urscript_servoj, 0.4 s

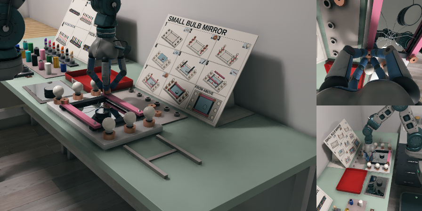R joints 7 -8 20 122 0 39 -143, 554 -8 73, 0 0 -100, -82 58 0, 17, tips 0 -19 157, 18 0 156, 0 17 157, -19 0 157. Torso joints 589. Camera -68 -1047 501, 58 72 -38, 79 -62 4
servoj([0.1148, -0.1464, 0.3419, 2.1229, -0.0021, 0.6765, -2.4951])
rq_move(229)
set_thumb([0.000, -0.019, 0.157])
set_index([0.018, 0.000, 0.156])
set_middle([0.000, 0.017, 0.157])
set_ring([-0.019, 0.000, 0.157])
set_torso([0.589])

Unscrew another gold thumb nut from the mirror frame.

servoj([0.0573, -0.0609, 0.3377, 2.1273, -0.0014, 0.6757, -2.1079])
set_thumb([0.000, -0.018, 0.157])
set_middle([0.000, 0.016, 0.156])
